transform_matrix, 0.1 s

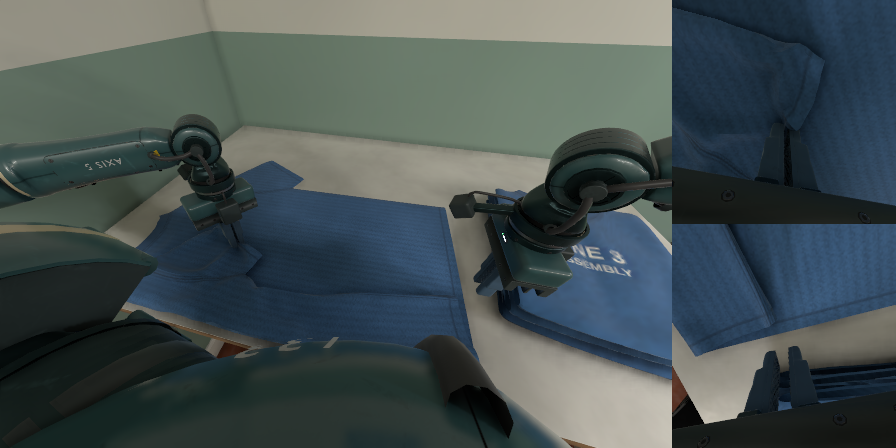R 364 -111 65, 1 0 -100, 98 18 1, 11. L 296 347 27, -8 -1 -100, 91 -41 -7, 3. Base. Head 24 46. Camera 103 33 387, 64 28 -72, 40 -91 0
right matrix: -0.184 0.983 0.008 0.364 0.983 0.184 0.005 -0.111 0.003 0.009 -1.000 0.065; gripper: 0.011
left matrix: 0.406 0.910 -0.083 0.296 0.913 -0.409 -0.015 0.347 -0.047 -0.070 -0.996 0.027; gripper: 0.003
base: 0.000 0.000 0.000
head: 0.417 0.801

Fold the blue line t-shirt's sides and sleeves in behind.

left matrix: 0.381 0.921 -0.083 0.305 0.924 -0.383 -0.007 0.352 -0.038 -0.074 -0.997 0.026; gripper: 0.006
